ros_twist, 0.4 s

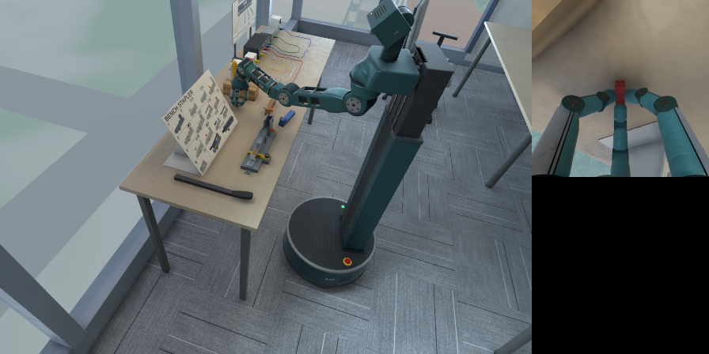R 620 -350 35, 12 13 -98, -29 95 9, 12, tips 0 -15 153, 13 7 153, -11 6 153. Base. Camera 382 1120 1024, 2 -69 -72, -99 -10 7

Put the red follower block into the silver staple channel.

twist: {linear: {x: -0.005, y: 0.002, z: 0.005}, angular: {x: 0.00, y: 0.00, z: 0.00}}
gripper: {position: 0.000}
thumb: {thumb_x: 0.000, thumb_y: 0.003, thumb_z: -0.002}
index: {index_x: -0.003, index_y: -0.003, index_z: 0.000}
middle: {middle_x: 0.003, middle_y: 0.000, middle_z: -0.003}
cmd_vel: {linear: {x: 0.000, y: 0.000}, angular: {z: 0.000}}
